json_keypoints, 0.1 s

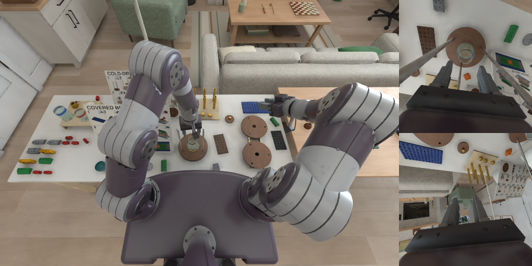R 454 -288 1035, 66 39 -64, -50 87 1, 32. L 379 38 900, 0 0 -100, -11 99 0, 58. Base. Head 0 62. Camera 6 -2 1603, 47 0 -88, 0 -100 0
{"right": {"points": [375.1, -334.4, 1112.2, 467.4, -310.3, 1035.0, 441.5, -265.5, 1035.4]}, "left": {"points": [379.8, 38.0, 1019.9, 375.2, 76.6, 899.8, 383.4, -1.3, 900.0]}, "base": [0.0, 0.0, 0.000], "head": [-0.001, 1.083]}

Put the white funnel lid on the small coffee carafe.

{"right": {"points": [375.1, -334.2, 1112.3, 467.5, -310.2, 1035.0, 441.7, -265.5, 1035.3]}, "left": {"points": [382.3, 42.7, 1058.2, 377.0, 81.7, 938.3, 385.2, 3.8, 938.2]}, "base": [-0.2, 0.2, 0.000]}
